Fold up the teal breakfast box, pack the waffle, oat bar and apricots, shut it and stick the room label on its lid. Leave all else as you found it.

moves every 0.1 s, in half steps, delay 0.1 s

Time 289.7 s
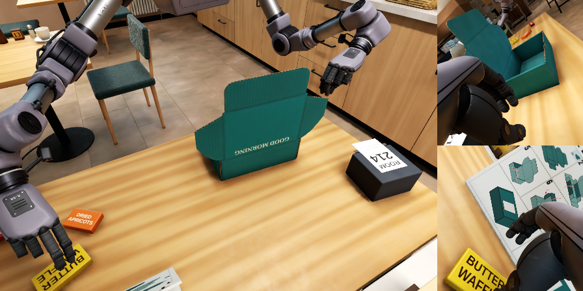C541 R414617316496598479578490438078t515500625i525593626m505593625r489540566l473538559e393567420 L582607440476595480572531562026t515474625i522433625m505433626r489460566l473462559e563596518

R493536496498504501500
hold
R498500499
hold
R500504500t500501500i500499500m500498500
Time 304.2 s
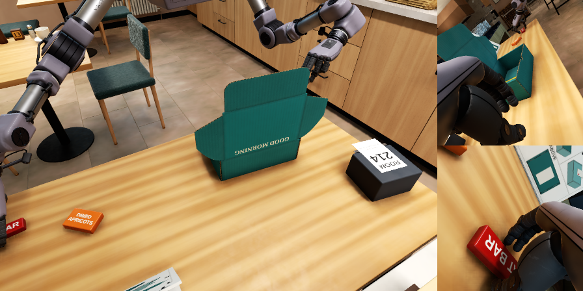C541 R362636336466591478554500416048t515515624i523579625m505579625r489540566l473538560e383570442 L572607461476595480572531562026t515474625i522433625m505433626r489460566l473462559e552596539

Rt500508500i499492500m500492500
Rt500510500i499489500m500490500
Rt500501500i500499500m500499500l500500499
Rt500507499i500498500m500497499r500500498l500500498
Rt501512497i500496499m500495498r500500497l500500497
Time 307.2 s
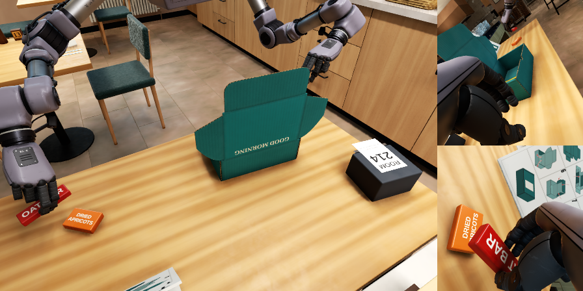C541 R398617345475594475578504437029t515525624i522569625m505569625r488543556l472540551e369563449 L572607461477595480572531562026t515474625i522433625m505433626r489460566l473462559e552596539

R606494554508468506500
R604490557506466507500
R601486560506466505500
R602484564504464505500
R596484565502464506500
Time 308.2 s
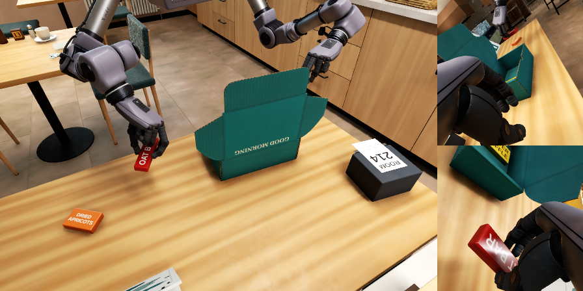C541 R452609378485592465599514495029t515525624i522569625m505569625r488543556l472540551e385583453 L572607461477595480572531562026t515474625i522433625m505433626r489460566l473462559e552596539

R602484555495470491500
R606488550496472487500t502513497i500494499m500493498l500501499
R609494543499476484500t502510498i500495499m500495499
R609498537501478481500
R609502530503480480500
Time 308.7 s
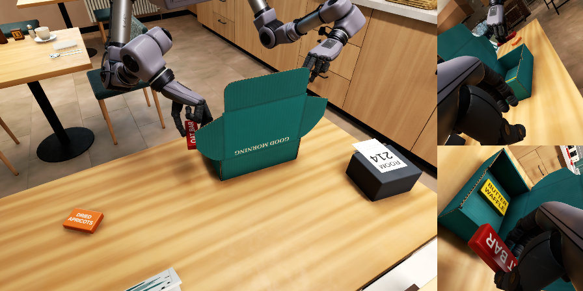C541 R480606391505592460598504520030t515525624i522569625m505569625r488543556l472541550e410598458 L572607461477595480572531562026t515474625i522433625m505433626r489460566l473462559e552596539

R611508530504482480500t500511498m500494498
R608520527504486480500
R597534524506488484500t500512497
R561552515500494500500t501512497
R521566506494498516500t501513497i500494499m500493498
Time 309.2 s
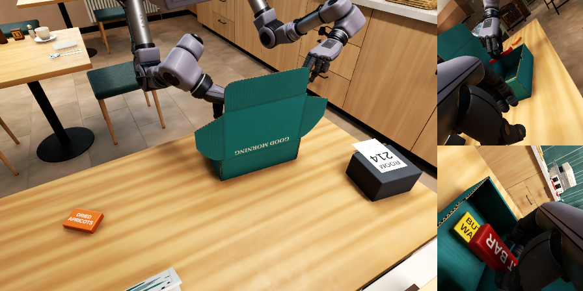C541 R508612399524591466593488533030t515525624i522569625m505569625r488543556l472541550e437603466 L572607461477595480572531562026t515474625i522433625m505433626r489460566l473462559e552596539

R503574503493500519500t501515496i500493498m500492497
R501576502495500512500t502516496
R500576500497500505500
R498568499
R498542501
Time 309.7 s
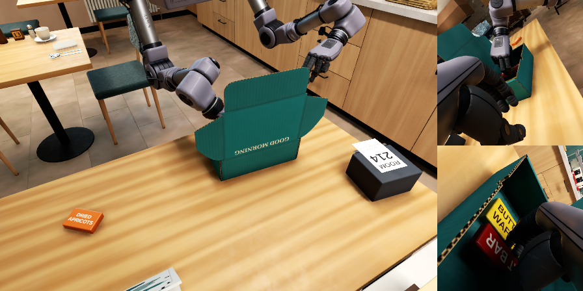C541 R509632399514592462594500534029t515525624i522569625m505569625r488543556l472541550e444605474 L572607461477595480572531562026t515474625i522433625m505433626r489460566l473462559e552596539

hold
Rt501513497i500494499m500494498
Rt500510497i500495499m500495498
R500500500
Rt500510498
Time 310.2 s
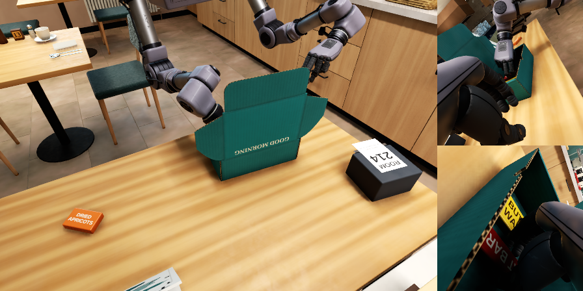C541 R509635399514591462594500534030t515525624i522569625m505569625r488543556l472541550e443605475 L572607461477595480572531562026t515474625i522433625m505433626r489460566l473462559e552596539

Rt501508499i500496500m500496499
Rt500503500i500499500m500499500
Rt501500500i500501500m500501500
hold
Rt500499500i500501500m500501500
Ri500501500m500501500
Rt500497500i500503500m500503500
Rt500495500i500505500m500505500r500499503l500499503
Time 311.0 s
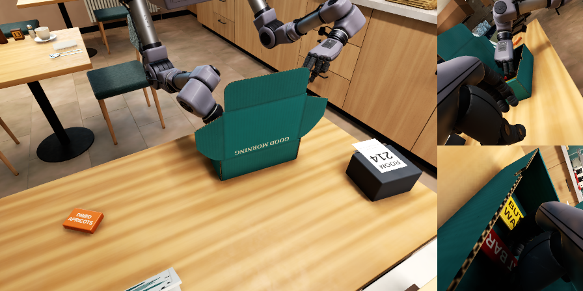C541 R509635399514591462594500534034t515523624i523571625m505571625r488543556l472541550e443605475 L572607461477595480572531562026t515474625i522433625m505433626r489460566l473462559e552596539

Rr500498506l500499504
Rr500498507l500499504
Rr500499505l500499505
Rt500499500i500501500r500499504
R500496500l500499504
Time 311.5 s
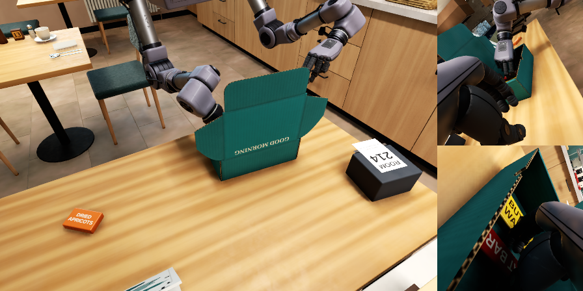C541 R509635399514591462594500534043t515518624i523576625m505576625r489540563l473539555e443605475 L572607461477595480572531562026t515474625i522433625m505433626r489460566l473462559e552596539

R500468500l500499502
R500438500
R501424498501500498500
R499426498504500493500
R498426499506500484500
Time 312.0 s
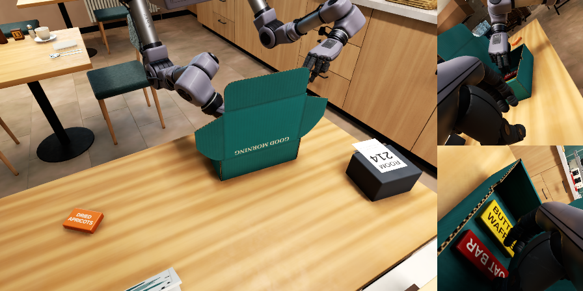C541 R509624399515591462594499534044t515517624i523576625m505576625r489540566l473538559e444604473 L572607461477595480572531562026t515474625i522433625m505433626r489460566l473462559e552596539

R489430497506504479500t500498500i500502500m500502500
R463438494506520484500t500495500i500505500m500505500
R436450490504538493500t500492500i501508500m500508500
R421468488506548498500t500490500i501510500m500510500
R418486485508550500500t500490500i501509500m500509500
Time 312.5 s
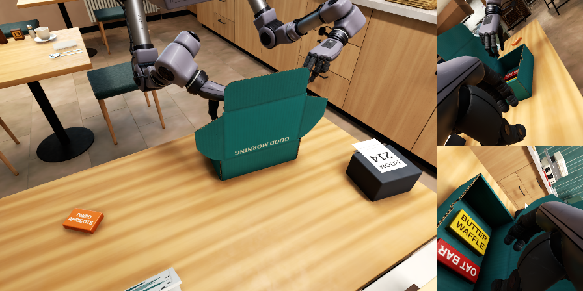C541 R502607398521590463597486520053t515513624i524581625m505581625r489540566l473538559e432604468 L572607461476595480572531562026t515474625i522433625m505433626r489460566l473462559e552596539

R418498478510550499500m500506500
R419504474511552501500
R421508471511552501500
R423510466511552501500
R424512460511552501500
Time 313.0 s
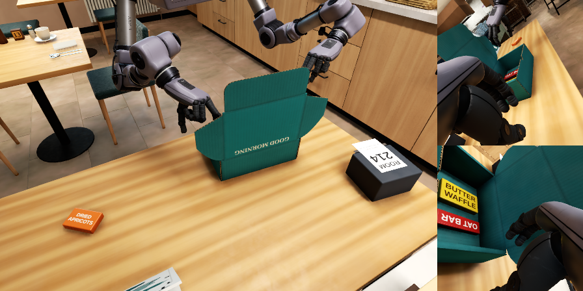C541 R480606392504594466595486471072t515503624i524590625m505590625r489540566l473538559e413604469 L572607461476595480572531562026t515474625i522433625m505433626r489460566l473462559e552596539

R424514454511552501500
R425516449509552502500
R423518444507554502500
R424516439504552501500
R423514437502552501500
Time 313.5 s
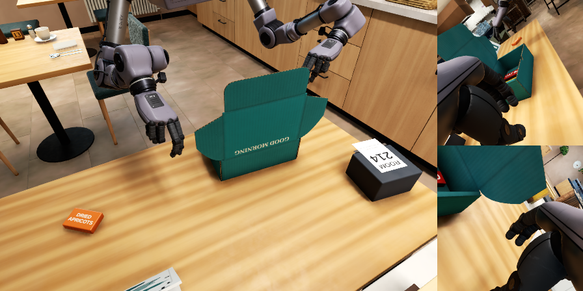C541 R458610379489597477570491429072t515503624i524590625m505590625r489540566l473538559e401599465 L572607461476595480572531562026t515474625i522433625m505433626r489460566l473462559e552596539

R418514435501552502500
R418514433500552500500
R413514432498552501500
R411512430498554499500
R409514433498554499500
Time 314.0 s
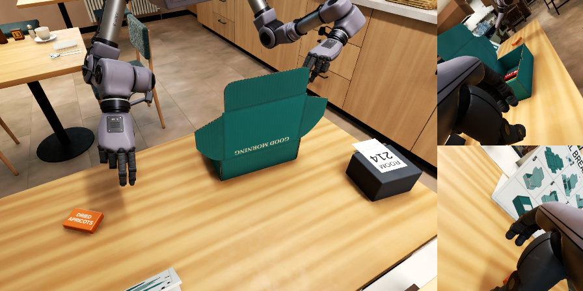C541 R436613362481597486529492405072t515503624i524590625m505590625r489540566l473538559e396593458 L572607461477595480572531562026t515474625i522433625m505433626r489460566l473462559e552596539

R410518437496552499500
R412530441496550499500
R420540449498546499500
R453530468500528500500
R486512489
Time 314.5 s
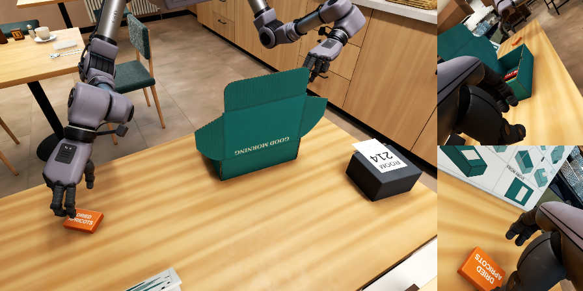C541 R412620346478597494482490402072t515503624i524590625m505590625r489540566l473538559e400588449 L572607461477595480572531562026t515474625i522433625m505433626r489460566l473462559e552596539

R501504502499502502500
hold
hold
hold
hold
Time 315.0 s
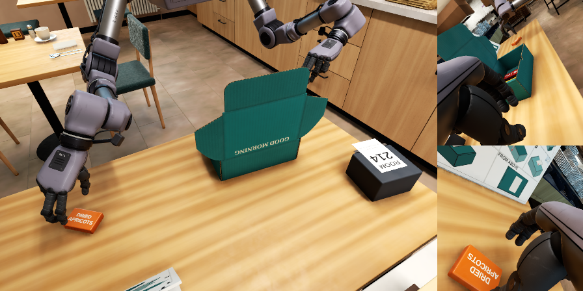C541 R410621345477597495478489403072t515503624i524590625m505590625r489540566l473538559e401588449 L572607461477595480572531562026t515474625i522433625m505433626r489460566l473462559e552596539

R502500499
hold
R501500498
hold
hold
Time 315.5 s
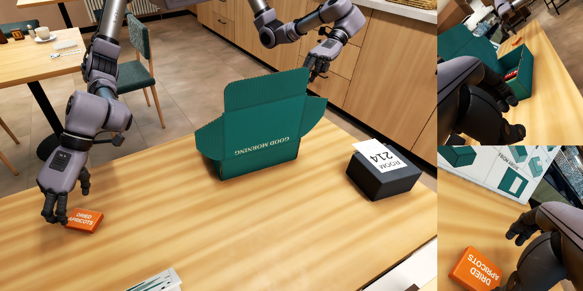C541 R411621344477597495478489403072t515503624i524590625m505590625r489540566l473538559e402588448 L572607461477595480572531562026t515474625i522433625m505433626r489460566l473462559e552596539

hold
R498520499504500499500t500501500i500499500
R498538499508500498500t500506500i500497500m500497500
R498546499510502497500t500502500i500498500m500499500
R499546498510502497500t500504500i500498500m500498500
R499546498510500497500t500499500
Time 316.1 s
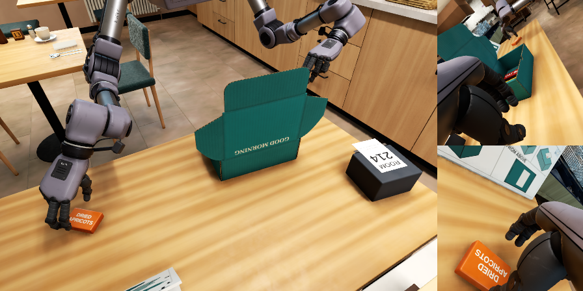C541 R410628344478598499477494403067t515507624i524588625m505589625r489540566l473538559e405589447 L572607461477595480572531562026t515474625i522433625m505433626r489460566l473462559e552596539

R499542498508500498500
R498528501
R500510500
Ri500501500
Rt500502500i500498500m500498500
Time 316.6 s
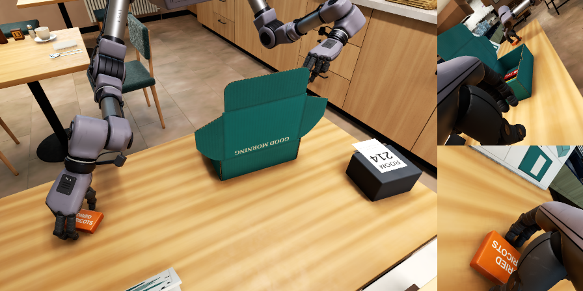C541 R410636344480598505477500403067t515506624i524587625m505588625r489540566l473538559e409588446 L572607461477595480572531562026t515474625i522433625m505433626r489460566l473462559e552596539

Rt500505500i499494500m500495500
Rt500508500i499491500m500492500
Rt500510500i499490500m500490500
Rt500504500i500495500m500495500
Rt500503500i500495500m500495500
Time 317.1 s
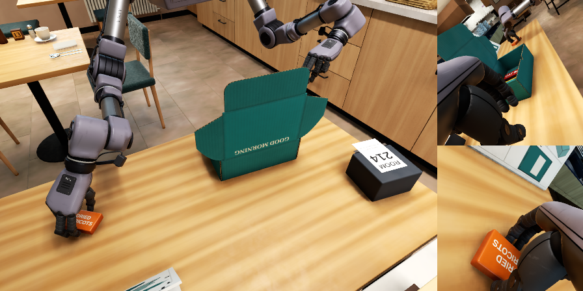C541 R410636344480598505477500403050t515514624i523578625m505579625r489540566l473538559e409589446 L572607461477595480572531562026t515474625i522433625m505433626r489460566l473462559e552596539

Rt500505500i500498500m500498500
Rt501512499i500495500m500495499r500501498l500500498
R500496500t501518497i499493499m500493498r500500497
R501472502494500502500r500500497l500500497
R501444502488500503500t501518497i499489498m500490497r500500497
R501432502488500503500r500500497l500500498
R500434500488500503500r500500497l500500498
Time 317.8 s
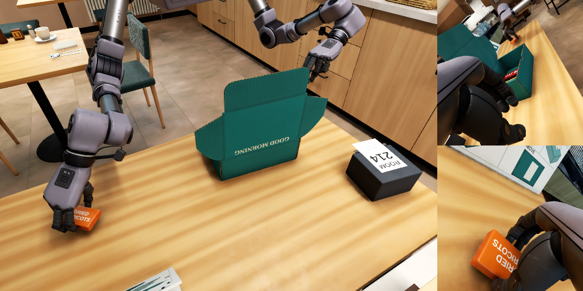C541 R410630344479598500477495403047t515515624i523577625m505578625r489540562l473538556e406589447 L572607461476595480572531562026t515474625i522433625m505433626r489460566l473462559e552596539

R500458500492500502500r500501497l500500498
hold
Rm500491498r500501498l500501498
hold
R505496503500496500500r500501498l500501498
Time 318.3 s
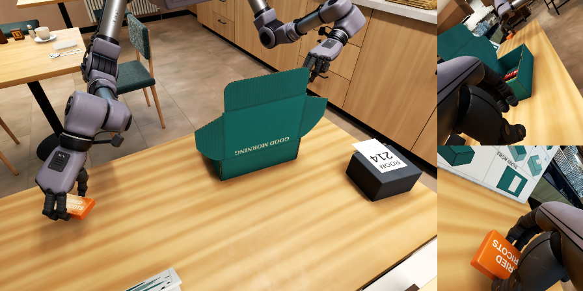C541 R410621344477597495477489403047t515515624i523577625m505577625r488541558l473538553e402588448 L572607461477595480572531562026t515474625i522433625m505433626r489460566l473462559e552596539

R537480520504480501500
R571466542511462501500
R590470559513452502500r500501499l500501499
R597480567513448500500
R594488572512448499500
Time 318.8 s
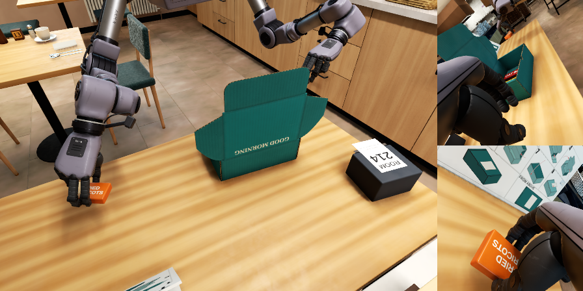C541 R423616352477597495500495400047t515515624i523577625m505577625r488542556l472539551e400590451 L572607461476595480572531562026t515474625i522433625m505433626r489460566l473462559e552596539

R594488577512448497500
R592488577510448497500
R590488580509448495500
R588486580507448494500
R588486580506448492500
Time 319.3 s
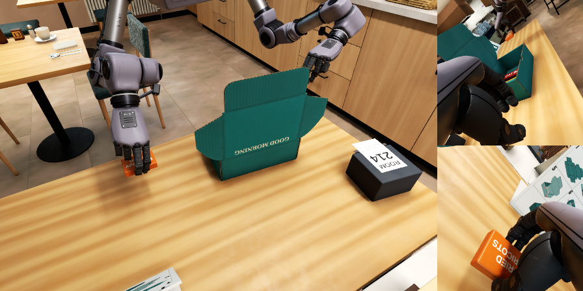C541 R447612372481598493546502411047t515515624i523577625m505577625r488543555l472540551e402596459 L572607461477595480572531562026t515474625i522433625m505433626r489460566l473462559e552596539

R590484580504446493500
R592482577503446491500
R591480569501446489500
R595482562501444489500
R600484550499444490500
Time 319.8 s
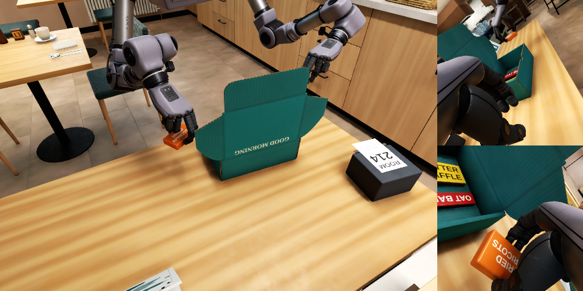C541 R471608392493599488583499444047t515515624i523577625m505577625r488543555l472540551e413602465 L572607461477595480572531562026t515474625i522433625m505433626r489460566l473462559e552596539

R607486539499444488500
R612492527497444488500
R612496519495446491500
R619500513493446492500
R616508512493446492500
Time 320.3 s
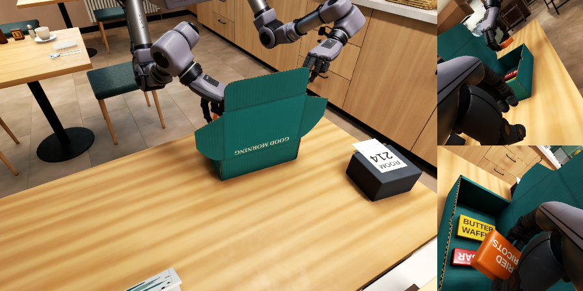C541 R500605402508598485599490492047t515515624i523577625m505577625r488543555l472540551e438603467 L572607461477595480572531562026t515474625i522433625m505433626r489460566l473462559e552596539

R610524511494448493500
R593540512493456496500
R559552508492474507500
R522560504492490515500
R502562501492498517500
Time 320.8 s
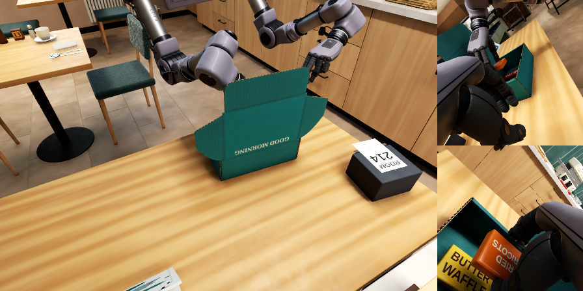C541 R526613405517597484594489533047t515515624i523577625m505577625r488543555l472540551e459596466 L572607461477595480572531562026t515474625i522433625m505433626r489460566l473462559e552596539

R498562501494500514500
R501560502
R500554500499502502500
R498536501
hold
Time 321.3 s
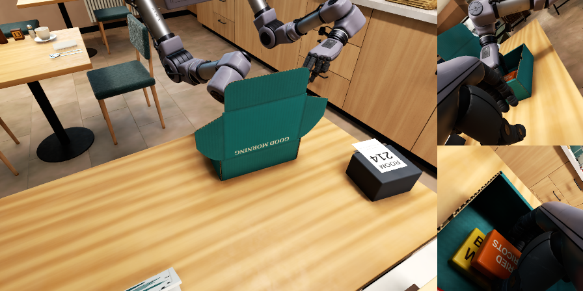C541 R527629405507598481594500534047t515515624i523577625m505577625r488543555l472540551e462596470 L572607461477595480572531562026t515474625i522433625m505433626r489460566l473462559e552596539

hold
Rt502514498i499493499m500493499 L505482503493506496500t500501500i500498501m500499500
R500494500t501505500i500498500m500498500 L510466505485514492500t500505500i500495501m500496500
R502462499501500498500t500499500i500501500m500501500 L513470509483518491500t500508499i501492500m500492499
R501426498503500495500 L513488509480518489500t500510500i501490500m500490500
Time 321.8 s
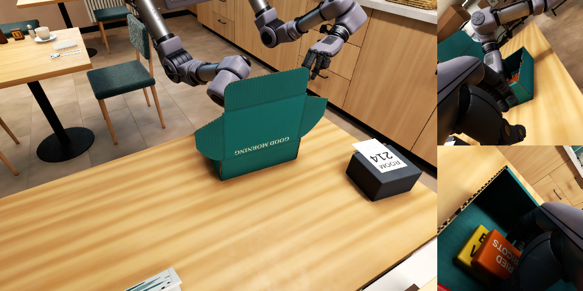C541 R526631405507598481594500534048t515515624i523577625m505578625r488543555l472540551e461597471 L573604461478595476576532557029t515475625i522431626m505431626r489460566l473462559e554595539

R497410497506500486500i500501500m500501500 L512500507478518490500t500511500i501489500m500489500
R493408498508498477500 L512504507480516489500t500511500i501489500m500489500
R490424507508490479500t500498500i500502500m500502500 L507504504488510493500t500511500i501489500m500489500
R486440517506480486500t500494500i501506500m500506500r500499502l500499502
R483456522505474488500t500492500i501509500m500509500r500498506l500499504
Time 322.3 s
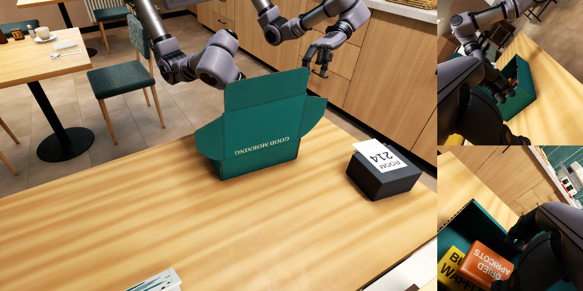C541 R526610405521597485592486536051t515513624i523579625m505579626r488543555l472540551e458596465 L576602462483591463586532540062t515491625i524414626m505414625r489460566l473462559e558594543

R480472525505472488500t500493500i501508500m500508500r500498508l501498505
R477480528507472488500r500498506l500498505
R476484530507470488500r500499504l500499504
R476484530505470488500r500500503l500500503
R477484528503472489500
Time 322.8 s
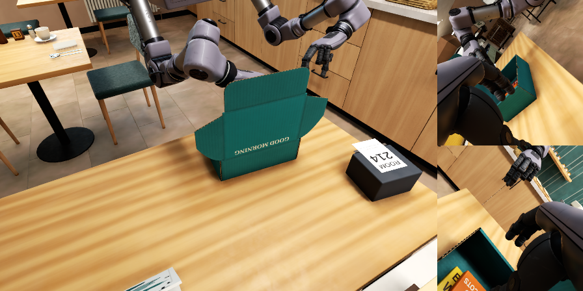C541 R521601413534594496578475557069t515504624i524589625m505589626r489540564l473537557e450596459 L576603462482591463586533540070t515495625i524411626m505411625r489460566l473462559e558594543

R484490517502482493500l500500501
R493498506
hold
hold
hold
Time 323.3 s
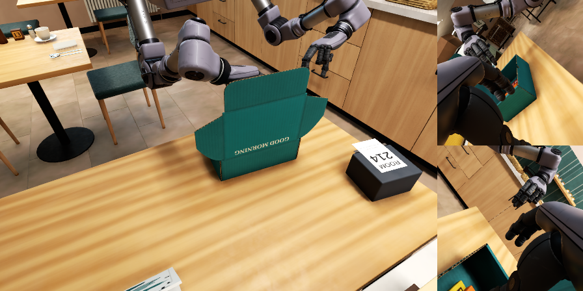C541 R518599417539592502569470566070t515504624i524589625m505589625r489540566l473537559e445596457 L577602462483591463586533540070t515495625i524411626m505411625r489460566l473462559e558594543

hold
L499498498
L501498496
L501498496
hold
hold
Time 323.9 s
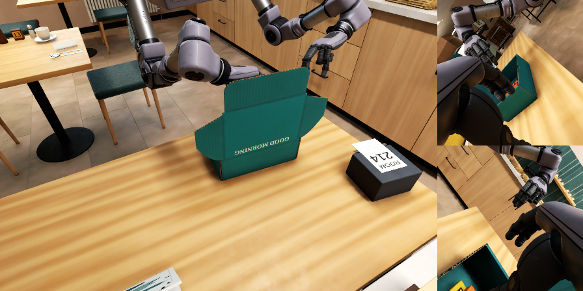C541 R518599417539592502569470566070t515504624i524589625m505589625r489540566l473537559e445596457 L577602462483591463586533540070t515495625i524411626m505411625r489460566l473462559e558594542

hold
B503500495
B510500481
B518499463
B525498448
B530497438
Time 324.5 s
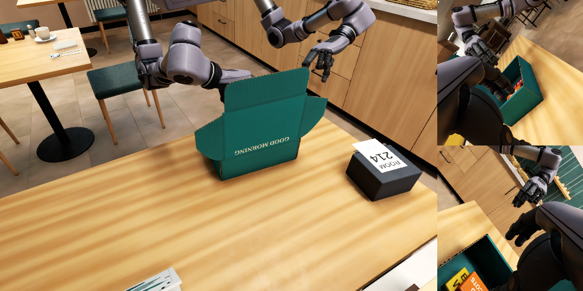C541 R511599409539592499573470561070t515504624i524589625m505589626r489540566l473537559e443596455 L573602450480591464589532533070t515495625i524411626m505411625r489460566l473462559e560594534

B531498435
B529498439
B525498447
B517499463
B509500481
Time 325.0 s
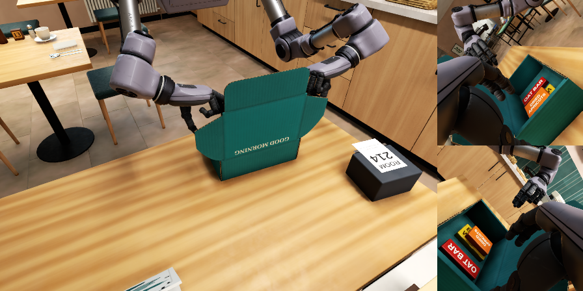C541 R488599388538592491585470544070t515504624i524589625m505589625r489540566l473537559e431596449 L557602414473591470594532513070t515495625i524411626m505411625r489460566l473462559e562594499

hold
hold
hold
hold
hold
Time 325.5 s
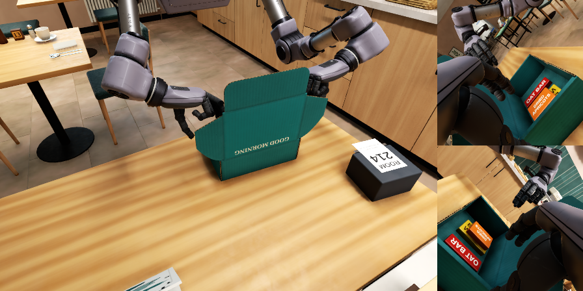C541 R486599387537592490586470542070t515504624i524589625m505589625r489540566l473537559e429596448 L556602412472591470594533512070t515495625i524411626m505411625r489460566l473462559e562594494

hold
R477492492492492486500 L510474497494504500500
R454482480482484474500 L519450492487510498500
R454468464480474483500 L527446486478514496500
R472458456482468497500 L531458485476516497500
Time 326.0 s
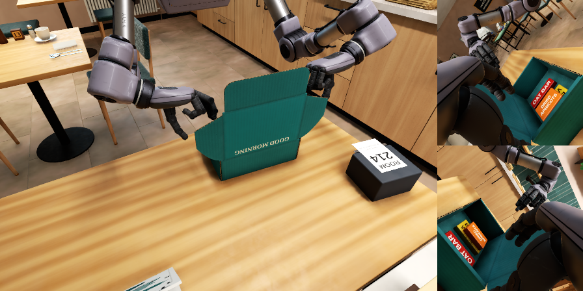C541 R481596384548587486578465551070t515504624i524589625m505589625r489540566l473537559e420595446 L558595411472589465595532505070t515495625i524411626m505411625r489460566l473462559e565591493

R490468467490478503500 L526474488485510498500
R499488488497492503500
L497502505
R499502504500500500500 L497502503500500500500
R505500496 L500500494
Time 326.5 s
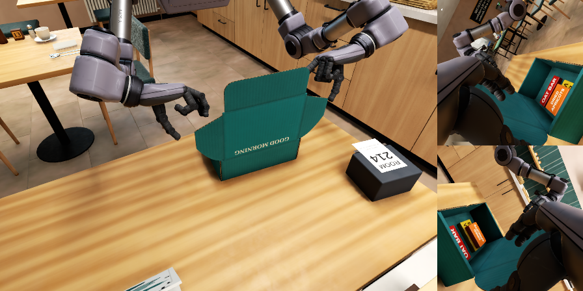C541 R478591379549586487571470563070t515504624i524589625m505589625r489540566l473537559e420588438 L562591409470586459595531497070t515495625i524410626m505411625r489460566l473462559e570588491

R520500477500494500500 L501500468500506500500
R539500461500490500500 L494500445500510500500
R557496473 L472496441500508500500
R561498501t500501500i500498500m500498500 L453498462499502498500t500499500m500502500
R537504518501510502500t501503500i500499500 L459504489499490498500t500499500i500499500m500501500
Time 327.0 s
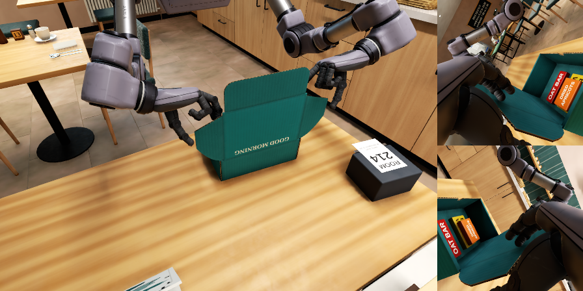C541 R488591374550586489568469567070t515504624i524589625m505589625r489540566l473537559e430583433 L558591399468586461595531491070t515495625i524410626m505411625r489460566l473462559e565582482

R513504517500520500500t501511500i500495500m500495499r500500498l500500499 L480504504500480500500t500493500i500502500m500503500r500500499
R501502510498522501500t501500500i500498500m500498500r500499500l500500501 L494502508500478500500t501484499i500507500m500507499r500500497l500500498
R498502507498520501500t500502500m500499500 L497502509499480498500t502474497i499513500m500513498
R498502507498516501500t500510500i500496500m500496500r500500499l500500499 L498504509499484498500t502472495i499516499m500516497r500500497l500500497
R496504507501516502500t501523498i499490500m500490499r500500497l500500497 L498502507499484498500t502476494i499516498m500517497r500500497
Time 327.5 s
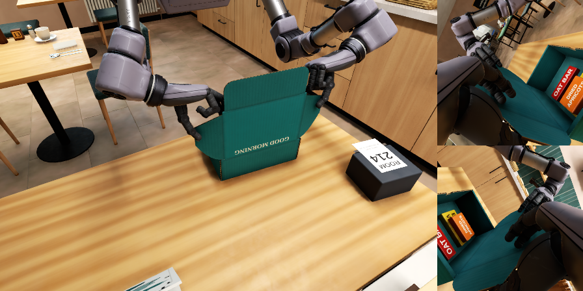C541 R491591377547586481578470555063t515508624i524585625m505586625r489539566l473537560e432589439 L554591400476586456595530506042t515477623i523420626m505419624r489460563l473462557e560588485

R498502507501514502500t502528496i499488499m500487498 L497502505501486498500t502486497i499512498m500514498l500500498
R500500508498512501500m500491498r500500497l500500497 L495502506499486498500t502493499i500505499m500509499r500500498l500500498
R500502506498512501500t502520495i499486498m500485497r500500497 L495502504499488498500t501500501i500499501m500502501r500499500l500500499
R500502506499512502500t502510498i499490499m500487498l500500498 L495502506501488498500t500508502i500496501m500499501r500500503l500500503
R501502504499510504500t501504499m500488498r500501497l500500498 L495502504501490498500t501513502i501494501m500495502r500500506l500500505
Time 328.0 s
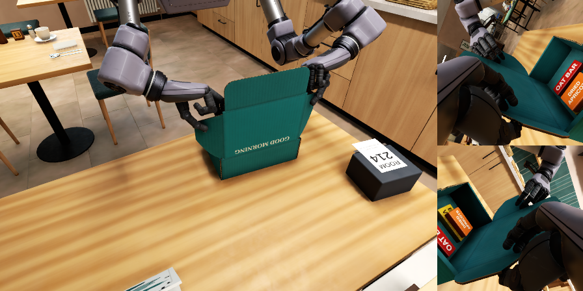C541 R490592379543587475584472546022t515534621i522567624m505575624r489540561l473537555e431593444 L554592401483587454594528518020t514467622i522432625m505431623r489459561l473462555e557593489

R501504504499508502500t501500500m500491499l500501498 L495504504501492498500t501510502i500498501m500498502
R500504506499508502500t501499501i500501501m500493500r500501497l500501498 L497504503501494498500t502506502l500500502
R500506506499506504500r500501498l500501498 L495504504501494498500t501501501
R500506506499504504500t503504499i500499500m500494498 L495504504t501498500i500501500
R500506506t504507498m500494498r500502499l500501499 L493502504499498498500t502487497i500506498m500505498r500500499l500500499
